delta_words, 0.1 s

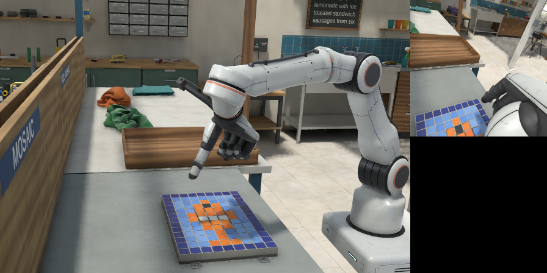R 31 372 1074, -28 94 21, 54 -2 84, 99, tips 21 -16 175, 21 148 176, 9 61 105, -14 57 94, -30 56 84. Base. Camera 549, 1 27 96, 100 -4 0

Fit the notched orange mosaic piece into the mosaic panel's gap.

R right 1 close 1t500501500i500500500m500500500r500500500l500500500
